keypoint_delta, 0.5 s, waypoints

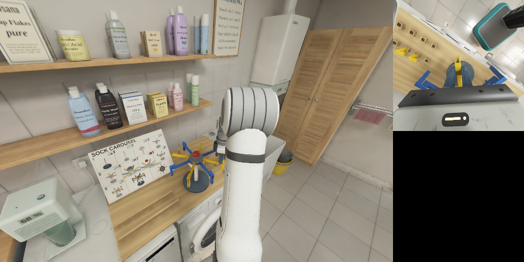R 133 540 574, 0 100 0, -23 0 -97, 13. Base. Camera 1658, 0 52 85, 100 0 0

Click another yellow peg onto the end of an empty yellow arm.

R500508500504499514496499485 B500500500
